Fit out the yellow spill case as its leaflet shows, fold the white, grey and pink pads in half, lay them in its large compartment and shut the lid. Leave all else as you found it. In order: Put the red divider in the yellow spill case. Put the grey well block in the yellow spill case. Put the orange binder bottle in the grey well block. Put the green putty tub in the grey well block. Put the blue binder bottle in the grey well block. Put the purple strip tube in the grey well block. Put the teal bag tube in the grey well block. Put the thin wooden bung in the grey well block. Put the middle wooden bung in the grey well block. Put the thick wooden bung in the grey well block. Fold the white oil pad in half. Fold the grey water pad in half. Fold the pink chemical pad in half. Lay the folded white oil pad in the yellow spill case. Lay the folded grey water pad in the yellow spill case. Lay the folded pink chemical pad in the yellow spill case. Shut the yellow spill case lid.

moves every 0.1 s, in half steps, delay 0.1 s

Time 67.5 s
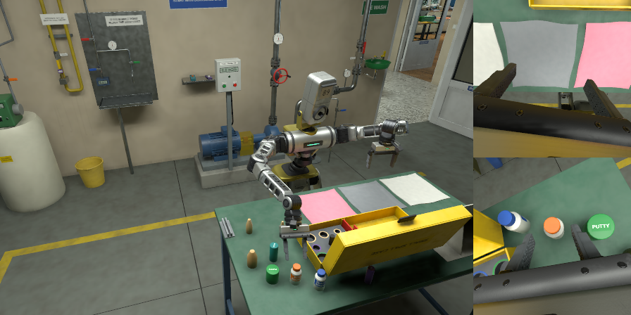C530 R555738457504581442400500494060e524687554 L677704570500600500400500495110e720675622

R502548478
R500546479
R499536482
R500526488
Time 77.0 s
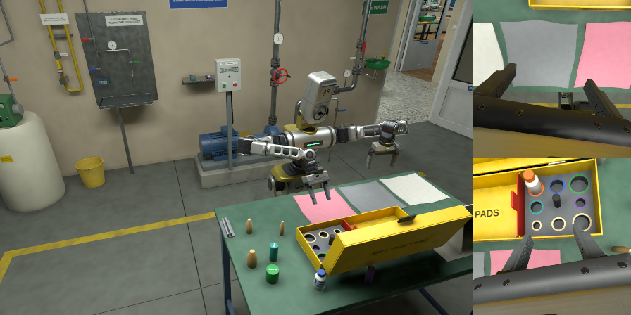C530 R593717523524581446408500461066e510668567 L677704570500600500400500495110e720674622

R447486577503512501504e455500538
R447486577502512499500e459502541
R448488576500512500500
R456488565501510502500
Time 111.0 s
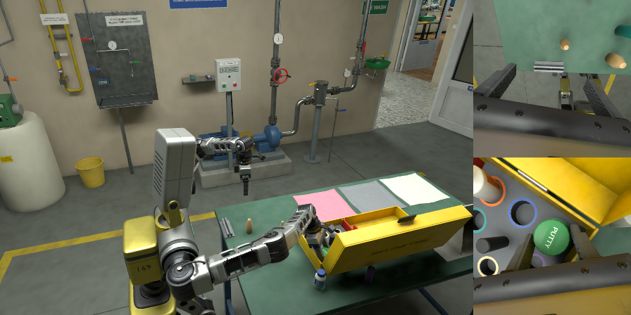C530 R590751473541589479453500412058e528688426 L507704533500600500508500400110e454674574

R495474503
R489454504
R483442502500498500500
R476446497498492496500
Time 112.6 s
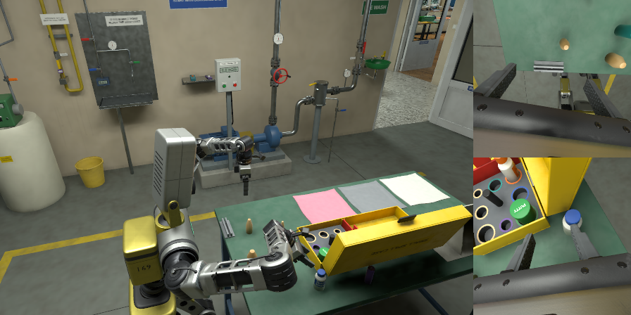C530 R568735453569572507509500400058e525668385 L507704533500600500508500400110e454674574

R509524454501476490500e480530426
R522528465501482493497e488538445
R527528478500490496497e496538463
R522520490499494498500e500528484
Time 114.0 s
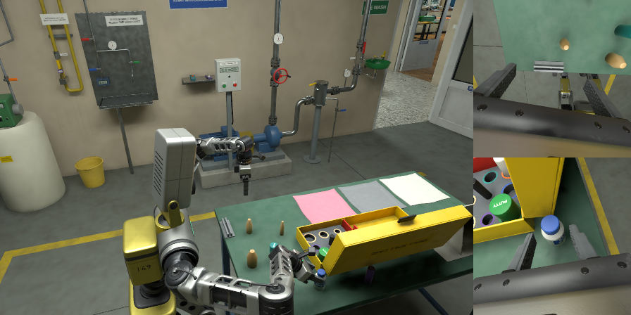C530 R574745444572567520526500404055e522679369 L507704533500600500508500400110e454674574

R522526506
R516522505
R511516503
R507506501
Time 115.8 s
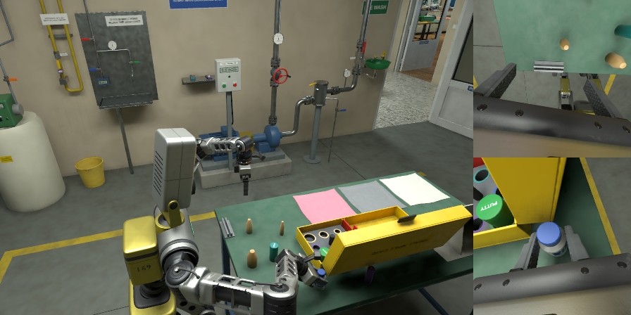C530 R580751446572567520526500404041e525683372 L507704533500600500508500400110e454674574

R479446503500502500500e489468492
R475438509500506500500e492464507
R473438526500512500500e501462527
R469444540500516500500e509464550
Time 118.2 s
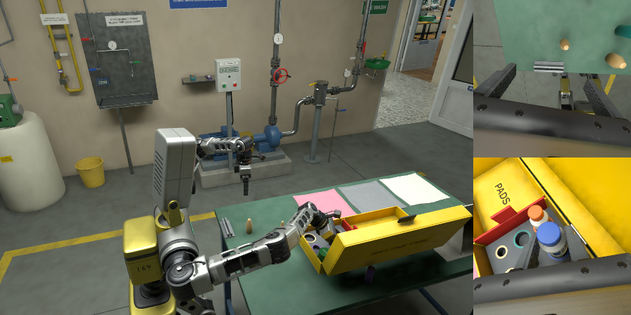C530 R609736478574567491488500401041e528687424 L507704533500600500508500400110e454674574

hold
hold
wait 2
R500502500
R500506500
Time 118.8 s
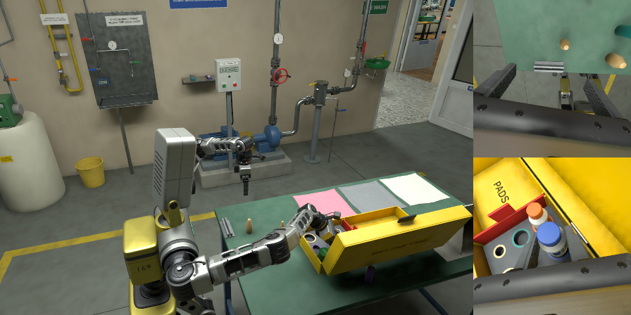C530 R609738478574567491488500401041e528687424 L507704533500600500508500400110e454674574

R500510500
R500510500
R500512500
R500512500
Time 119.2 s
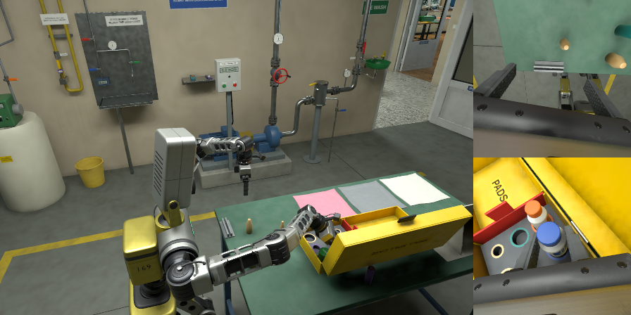C530 R609740478574567491488500401041e528688424 L507704533500600500508500400110e454674574

R500512500
R500510500
R500510500
R500510500
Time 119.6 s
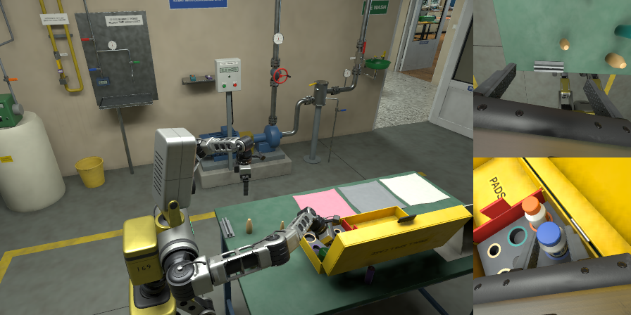C530 R609742478574567491488500401041e529690424 L507704533500600500508500400110e454674574

R500512500
R500512500
R500512500
R500510500
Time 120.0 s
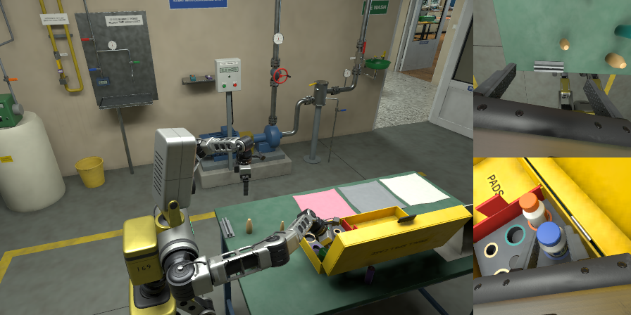C530 R609745478574567491488500401041e529691425 L507704533500600500508500400110e454674574

R500510500
R500510500
R500512500e497498504
R500512500
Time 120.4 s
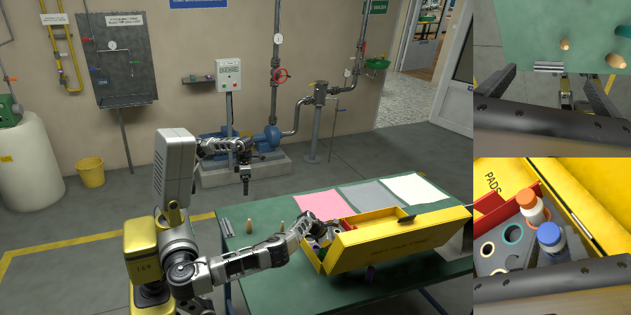C530 R609747478574567491488500401041e529693425 L507704533500600500508500400110e454674574

R500510500
R498512501
R500500500500500500500
hold
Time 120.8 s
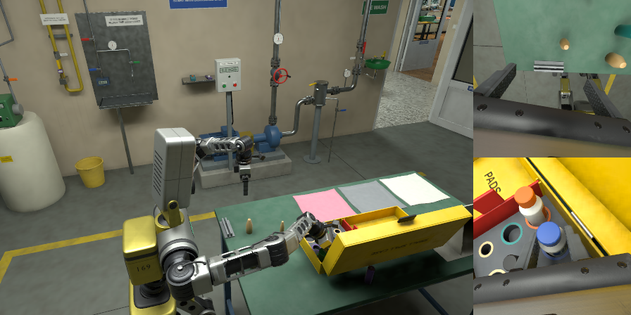C530 R609748478574566491488500401041e528692426 L507703533500600500508500400110e454674574

hold
hold
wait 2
R500500500500500500510
R498502501
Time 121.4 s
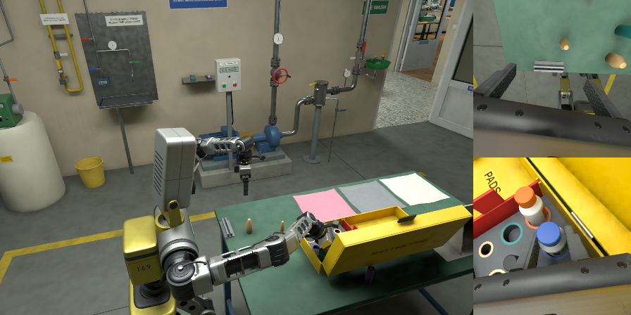C530 R609748478574567491488500401041e528692425 L507704533500600500508500400110e454674574

hold
hold
hold
R496488500
R487470501
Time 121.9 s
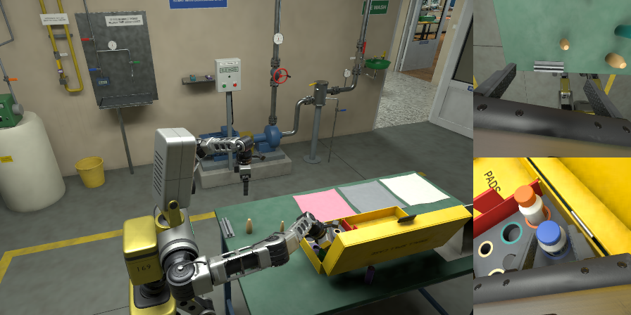C530 R609748478574567491488500401051e528692425 L507704533500600500508500400110e454674574

R473452501
R459444500499498503500
R444448494499492503500
R430460488501488502500
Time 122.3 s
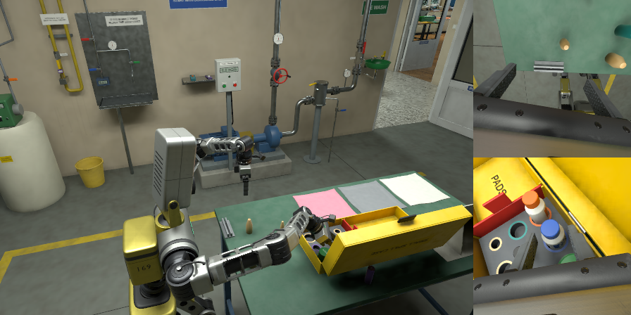C530 R603739478574567492489500401051e529685421 L507704533500600500508500400110e454674574

R421470484501486502500
R418476483499486503500
R418480479499486503500e492460448
R420482475499486503500
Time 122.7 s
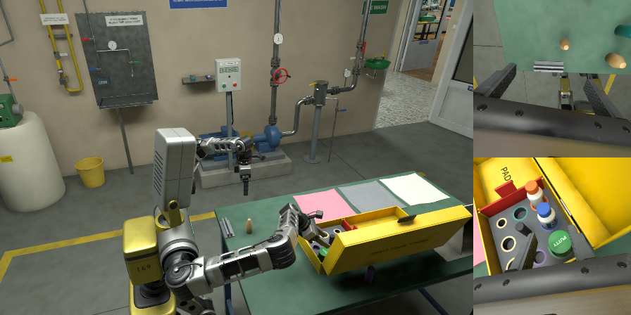C530 R587732475574568499499500400051e529675408 L507704533500600500508500400110e454674574

R429486462499482503500
R438494450499478503500
R445500437499478503500
R451502431499478503500e476494402
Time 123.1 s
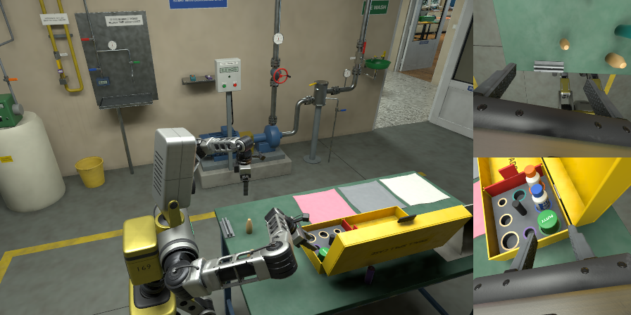C530 R572729467572568509512500401051e527669394 L507704533500600500508500400110e454674574

R462502427499476503500e467500397
R479500425499476503500
R498502421499478503500
R513502420499478503500
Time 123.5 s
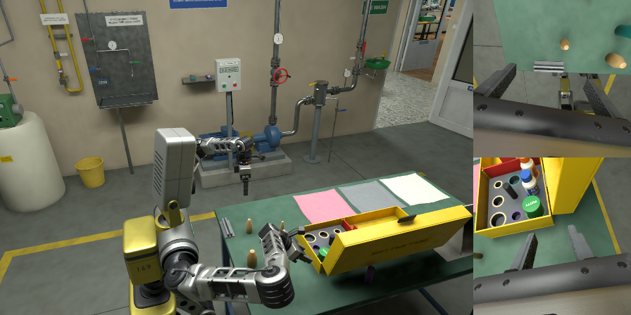C530 R564729452569569521529500404051e520670371 L507704533500600500508500400110e454674574

R519502419499478503500e440534403
R521502418499478503500e437542414
R518500429500480500500e444546431
R511500446500486500500e456534453
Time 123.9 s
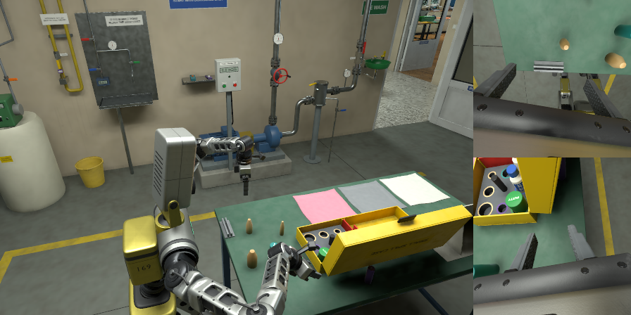C530 R568729434563571531544500410051e508677350 L507704533500600500508500400110e454674574

R508500468498492501500e475516475
Re492510490
hold
hold
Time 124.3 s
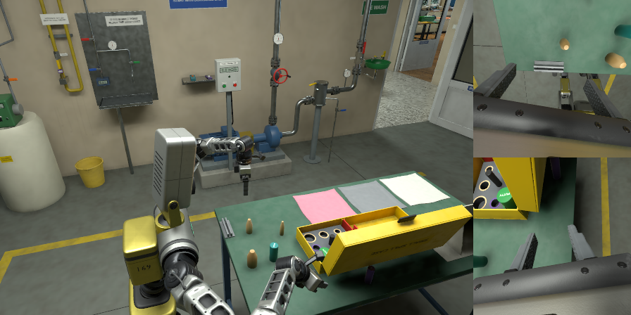C530 R570729427561571536550500414051e502683344 L507703533500600500508500400110e454674574

hold
R499500498
B500500502
R500500496 L498500501 B500500503
R500500496 L496500505500498500500 B500500505
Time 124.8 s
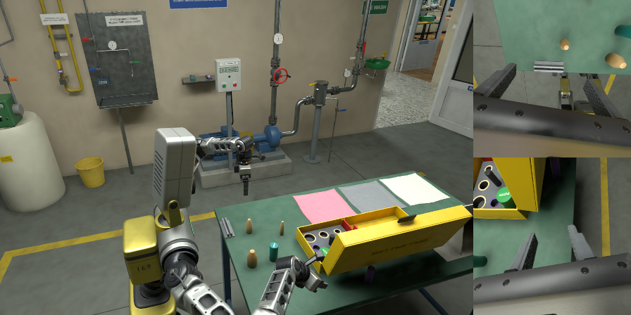C530 R570729427561571536550500414051e502683344 L507704533500600500508500400110e453674574

R498500492500502500500 L496500505 B500500506
R497500490 L496500505 B500500508
R498498488500504500500 L496500505 B500500510
R499500485 L496500505500498500500 B500500511
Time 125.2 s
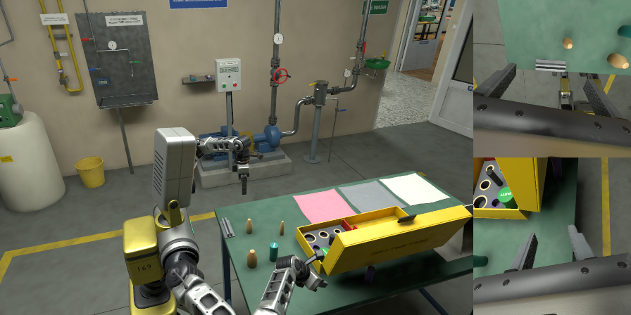C530 R570729428561571536551500414051e503684344 L505704535500600500511500401110e450674575

R497500481500504500500 L495500503 B500500513
R495500478500504500500 L496500502500498500500 B500500514
R495500475500506500500 L496498502 B500500515
R495500471500506500500 L497500504 B500500516
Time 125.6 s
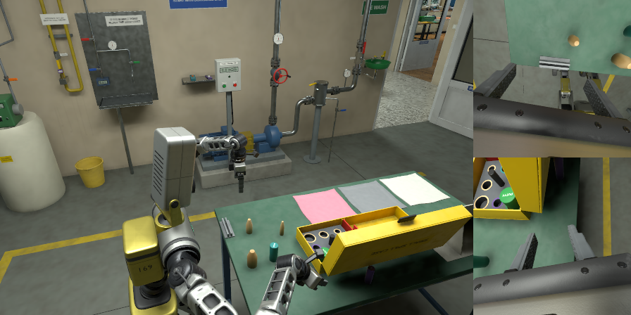C530 R570729429560571537552500415051e505685344 L500704538500600500516500401110e445675576

R494500469500506500500 L497500504 B500500518
R493500467500506500500 L496500505500498500500 B500500519
R492500465500508500500 L495500503 B500500520
R493500463500508500500 L496500502 B500500521
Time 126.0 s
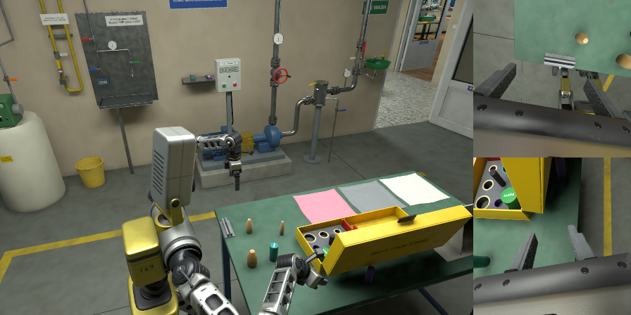C530 R570729430560571537553500415051e505689344 L495704543500600500522500402110e437675577

R494500460500508500500 L496500502 B500500522
R493500458500508500500 B500500522
R492500456500510500500 L498500501500498500500 B500500523
R491500455500510500500 L498500501 B500500524
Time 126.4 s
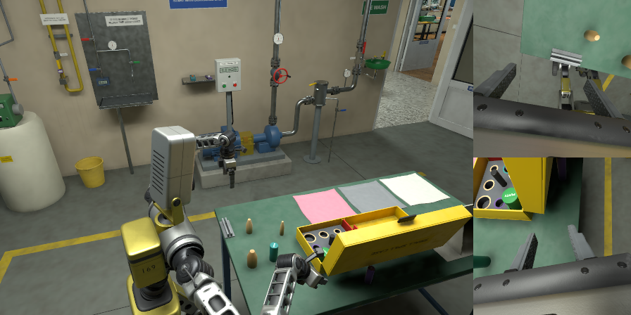C530 R570729430560571538553500415051e506694345 L488704547500600500528500404110e428675577

R490500453500510500500 B500500524
R492500452500510500500 L498500501 B500500524
R492500452500510500500e460538481 B500500525
R491502450500510500500 L498500501 B500500526
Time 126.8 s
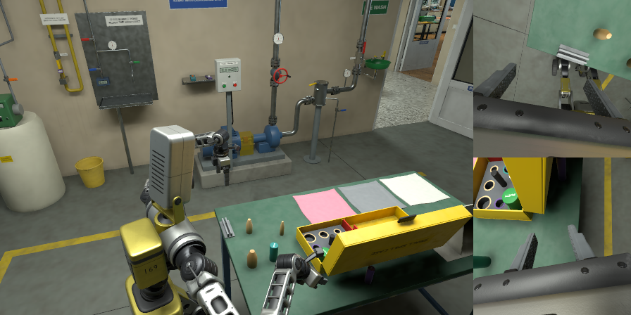C530 R570729430560571537553500415051e506700345 L481704551500600500536500407110e419675577

R491500450500510500500 B500500525
R491500450498510501500 B500500525
R490500448498512501500 B500500525
R490502448500512500500 B500500524
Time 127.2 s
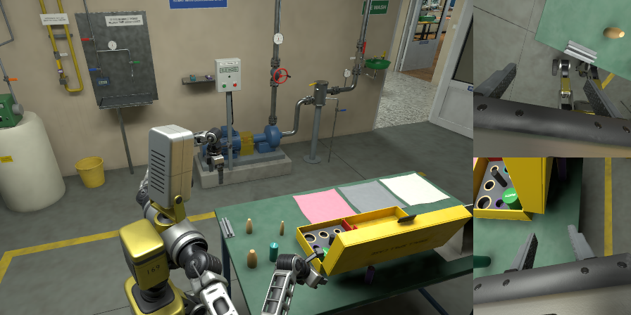C530 R570729430560571537553500415051e505708347 L473704555500600500543500410110e409675576

R491500450500510500500 B500500524
R491500450500510500500e459532493 L502500499 B500500524
R492502452500510500500e460532494 B500500523
R492500452500510500500e460530494 L502500499 B500500522
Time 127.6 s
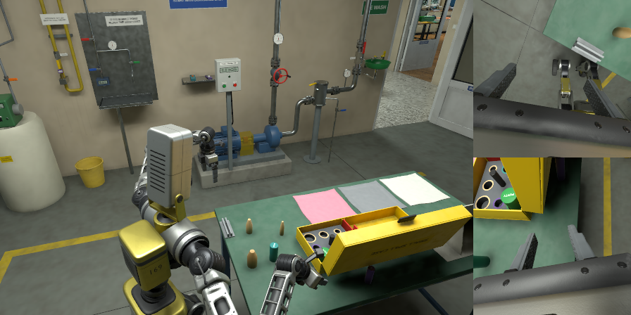C530 R570729429560571537552500415051e503714350 L466704558500600500549500413110e400675574

R490500453500510500500e461524496 L502498499 B500500521
R491500455500510500500e460524494 L504500498 B500500521
R492500456500508500500e464518497 B500500520
R491500459500508500500e464520497 L503500501500502500500 B500500519
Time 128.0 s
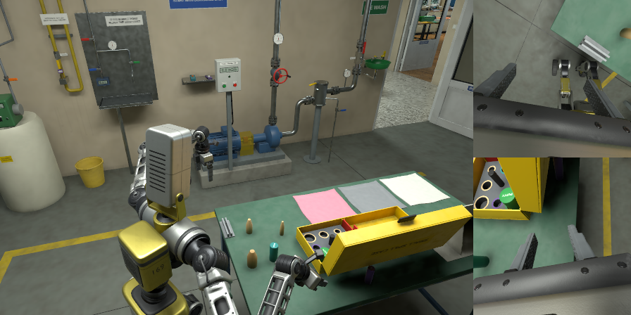C530 R570729428561571537551500414051e501720353 L459703560500600500555500416110e393675572

R492500461500508500500 L504500500 B500500517
R493500463500508500500 B500500516
R493502463498508501500 L504500498 B500500515
R493502467498508501500 L504500500500502500500 B500500514
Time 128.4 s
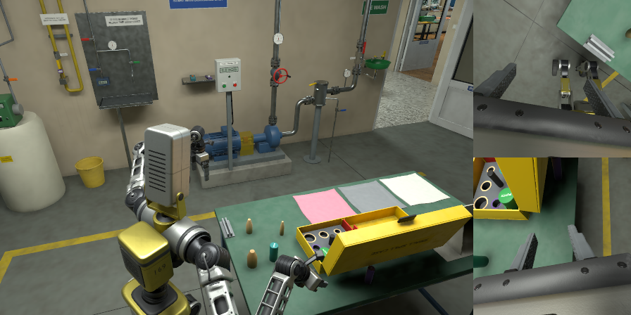C530 R570729427561570536551500414051e498724356 L454704561500600500558500419110e388675570

R494500469500506500500 L504500500 B500500512
R495500473500506500500e478516501 L506500499 B500500510
R495500475500506500500 L505500497 B500500509
R495500478 L506500499500502500500 B500500508
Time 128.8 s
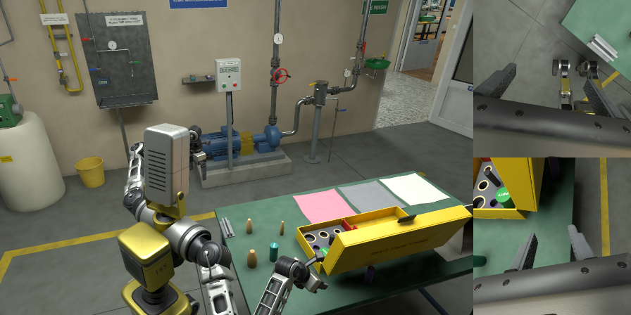C530 R569729425561571535550500413051e496726358 L451704562500600500561500420110e384675568

R497500481500504500500 L504500500 B500500506
R497500486500504500500 L504500500 B500500504
R498500488 L506500499 B500500503
R497500490500502500500 L506500499500502500500
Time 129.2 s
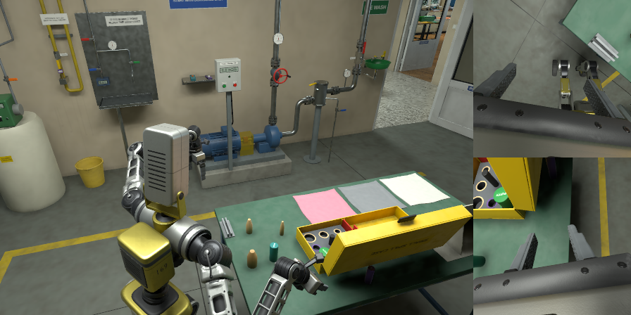C530 R569729424562571534549500413051e494728359 L450704562500600500561500421110e383675567

R498500492 L504500498
R499500494 L504500498
R500500496 L504500498
hold
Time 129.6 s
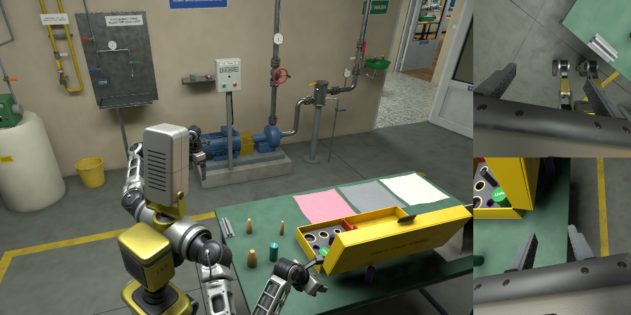C530 R569729423562571534548500412051e493728359 L451704562500600500561500421110e384675567

R500500500500502500500
hold
hold
hold
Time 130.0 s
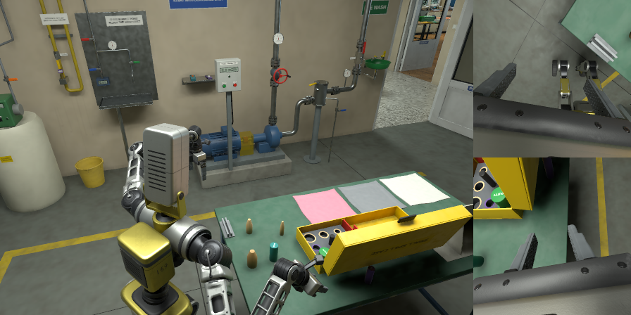C530 R569729422562571534547500412051e493728359 L451704561500600500561500421110e384675567

R515504499502494499500
R531508499501488497497
R549512498503484496500
R558514498503480496500
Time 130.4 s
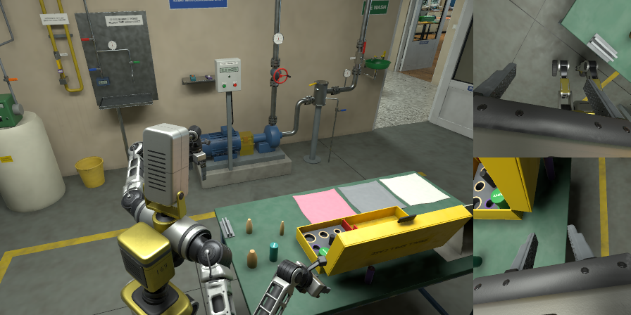C530 R572730422561570537551500414048e494728359 L451704561500600500561500421110e384675567

R563518498503478496500e529502507
R564516497504476495496e533502509
R564516497504476495500e534498509
R563516498504478495500e540494510
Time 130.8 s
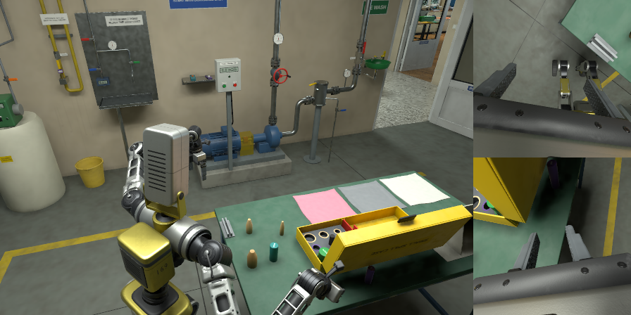C530 R585733422556568548564501424044e500728360 L451704561500600500561500421110e384675567

R560518501503478496500e543492513
R557518505502478495500e544490514
R552518515504476495500e547488515
R546520525505474497500e549488519
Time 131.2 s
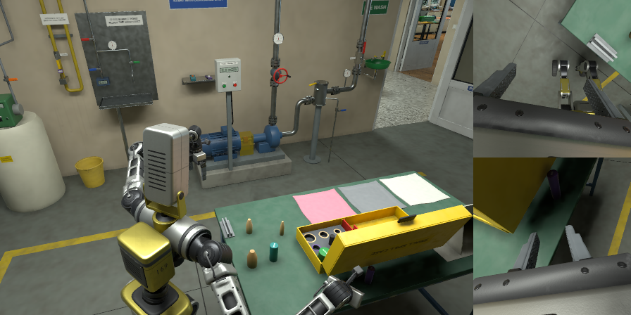C530 R598737422549565558576500436044e509726363 L451703561500600500561500421110e384674567

R542520531503474496500e551486522
R540520535503476496500
R538522536505476497500
R538520536505474497500
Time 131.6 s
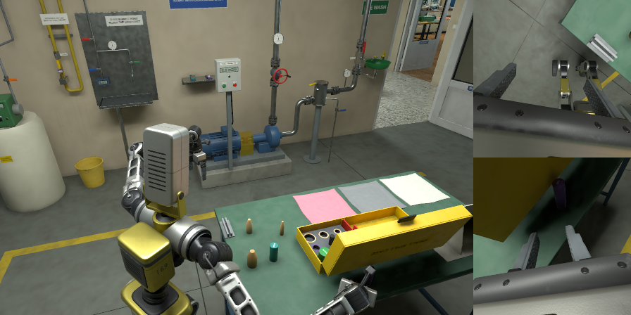C530 R607742429538562569587500451044e520722368 L451704561500600500561500421110e384674567

R536518533504476498500e556452527
R532516530504480498500e555434525
R528514521502484499497e553410526
R526510518501488497500e549404530
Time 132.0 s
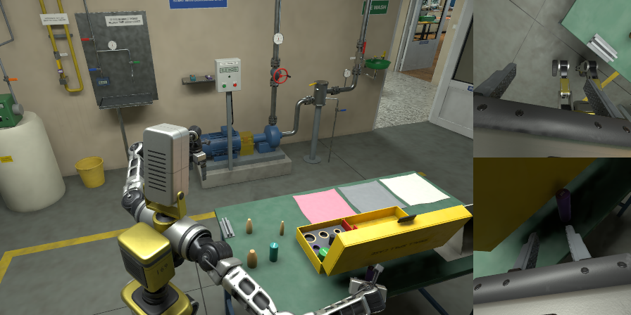C530 R615746436526559576595501468044e532712374 L451704561500600500561500421110e384675567

R525510521502490499500e547422545
R526510522502492499500
R525506521502492499500
R522506520502492499500
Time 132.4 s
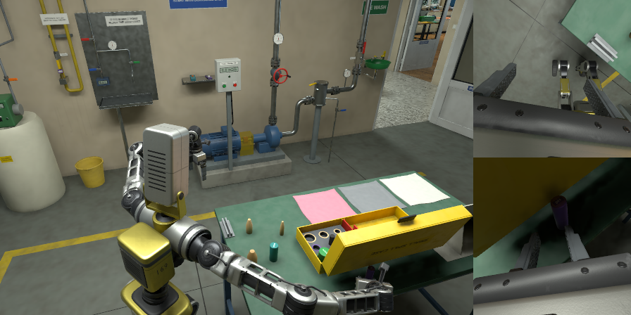C530 R620748440520559578597500475041e542696383 L451704561500600500561500421110e384675567

R520506516502492499500
R511504512502496499500
hold
hold
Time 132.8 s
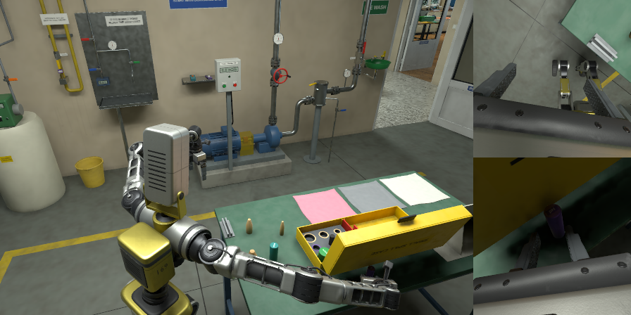C530 R624749444516558580598500481041e548694393 L451704562500600500561500421110e384675567

hold
R504502503
R507504505e506510511 Le500500500
R512504509e510512518
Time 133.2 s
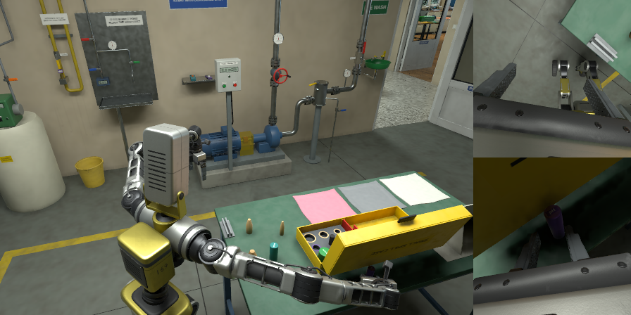C530 R624749444516558580598500480041e548694394 L451704561500600500561500421110e384675567

R514508513e513512523
R511508519e513510523
R506510519500500500497e508510518
R506508519e506510515 Le503502501
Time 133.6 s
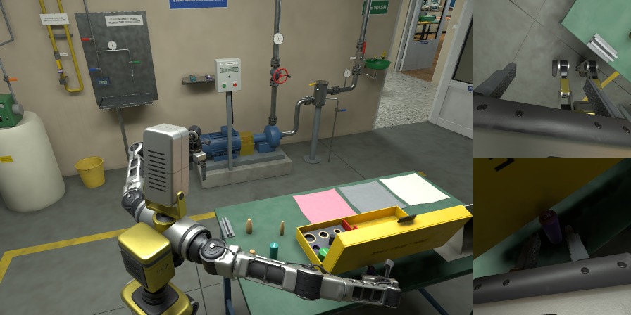C530 R627751447516558580598500480041e550696398 L451704561500600500561500421110e384675567

R505510518
R503508514
R501504511
R501502506
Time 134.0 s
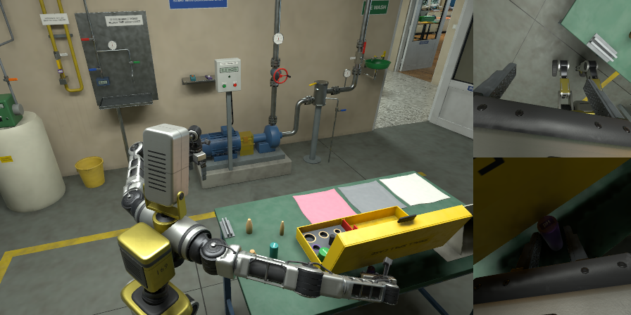C530 R628753451516558580598500480038e551698401 L451704561500600500561500421110e384675568

hold
hold
R502500499500500500462
hold
